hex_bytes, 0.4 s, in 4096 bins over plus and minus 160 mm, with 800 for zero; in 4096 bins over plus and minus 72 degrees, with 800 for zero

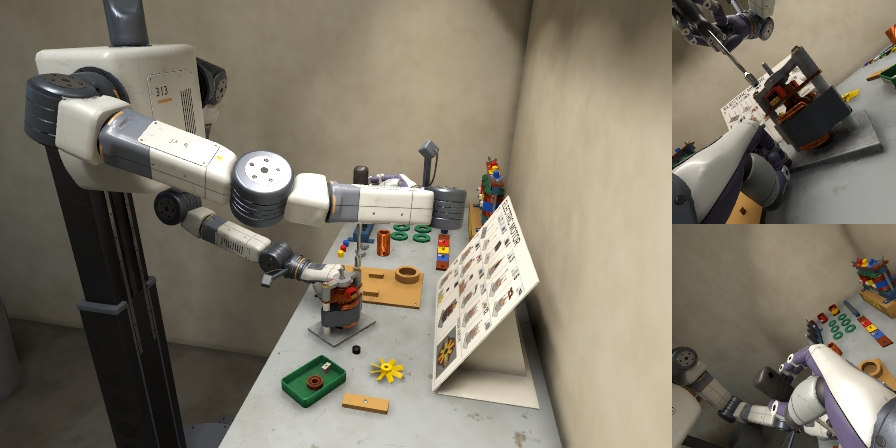R 53 312 929, -91 15 39, 41 6 91, 26, tips 16 23 124, 24 64 126, 7 64 125, -10 43 56, -22 41 51. L 22 628 961, 58 77 -26, -71 64 31, 0, tips 21 -44 80, 17 -51 125, 6 -44 74, -10 -41 66, -22 -39 60. Base. Camera 644, 0 39 92, 100 1 0

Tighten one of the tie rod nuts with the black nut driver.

7EB7FF81B7FE80F7EBE31800800800800800800800800800800800800800800800800800800800800800FFF800800800800800800800800800800800800800800800800800800
